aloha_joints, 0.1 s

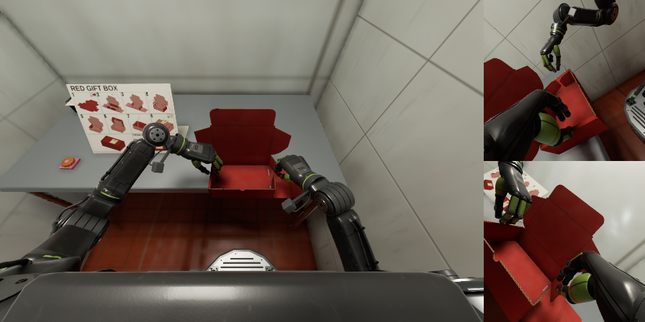R joints -9 19 -11 138 16 -62 4, 406 -135 916, 39 15 -91, 84 34 42, 3, tips 15 38 125, 24 56 125, 6 55 126, -10 40 66, -22 39 60. L joints 31 35 -30 104 83 -82 -48, 419 114 903, 0 -15 -99, -4 99 -15, 16, tips 15 -32 125, 23 -63 125, 6 -62 125, -10 -40 66, -22 -39 59. Torso joints 447. Base. Head 0 54. Camera 95 1 1407, 59 0 -81, 0 -100 0
[0.550, 0.611, -0.527, 1.808, 1.443, -1.428, -0.845, 0.17, 0.015, -0.032, 0.125, 0.023, -0.063, 0.125, 0.006, -0.062, 0.125, -0.010, -0.040, 0.066, -0.022, -0.039, 0.059, -0.152, 0.334, -0.190, 2.403, 0.284, -1.075, 0.063, 0.03, 0.015, 0.038, 0.125, 0.024, 0.056, 0.125, 0.006, 0.055, 0.126, -0.010, 0.040, 0.066, -0.022, 0.039, 0.060, 0.447, 0.000, 0.000, 0.000, 0.000, 0.935]

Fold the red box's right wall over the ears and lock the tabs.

[0.518, 0.594, -0.534, 1.889, 1.319, -1.352, -0.656, 0.07, 0.015, -0.038, 0.125, 0.023, -0.059, 0.125, 0.006, -0.057, 0.125, -0.010, -0.040, 0.065, -0.021, -0.039, 0.059, -0.124, 0.423, -0.140, 2.305, 0.443, -0.927, 0.009, 0.03, 0.015, 0.038, 0.125, 0.023, 0.056, 0.125, 0.006, 0.055, 0.126, -0.010, 0.040, 0.066, -0.021, 0.039, 0.060, 0.447, 0.000, 0.000, 0.000, 0.001, 0.935]
